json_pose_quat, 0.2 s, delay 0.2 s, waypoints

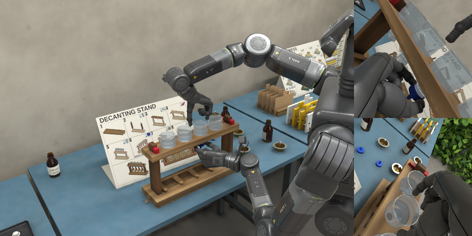R 499 -99 275, 1 0 -100, -48 -88 -1, 44, tips 15 6 124, 15 87 125, 7 44 74, -9 40 66, -21 39 60. L 493 -98 166, 75 -67 -2, -67 -75 -1, 14, tips 15 -26 124, 16 -66 125, 6 -45 63, -10 -43 56, -22 -42 51. Base. Camera 1 1025 910, 42 -79 -45, -89 -45 -4
{"right": {"position": [0.499, -0.099, 0.275], "rotation": [0.002, -0.969, 0.246, -0.002], "gripper": 0.044, "thumb": [0.015, 0.006, 0.124], "index": [0.015, 0.087, 0.125], "middle": [0.007, 0.044, 0.074], "ring": [-0.009, 0.040, 0.066], "little": [-0.021, 0.039, 0.060]}, "left": {"position": [0.493, -0.098, 0.166], "rotation": [0.245, 0.665, -0.259, 0.656], "gripper": 0.014, "thumb": [0.015, -0.026, 0.124], "index": [0.016, -0.066, 0.125], "middle": [0.006, -0.045, 0.063], "ring": [-0.010, -0.043, 0.056], "little": [-0.022, -0.042, 0.051]}, "base": [0.000, 0.000, 0.000]}

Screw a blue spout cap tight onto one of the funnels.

{"right": {"position": [0.496, -0.099, 0.262], "rotation": [0.001, -0.999, -0.044, -0.002], "gripper": 0.045, "thumb": [0.015, 0.005, 0.124], "ring": [-0.010, 0.040, 0.066]}, "left": {"position": [0.492, -0.097, 0.166], "rotation": [0.244, 0.665, -0.260, 0.656], "gripper": 0.000, "thumb": [0.017, -0.046, 0.119], "index": [0.018, -0.048, 0.120], "little": [-0.022, -0.042, 0.050]}, "base": [0.001, 0.000, 0.000]}
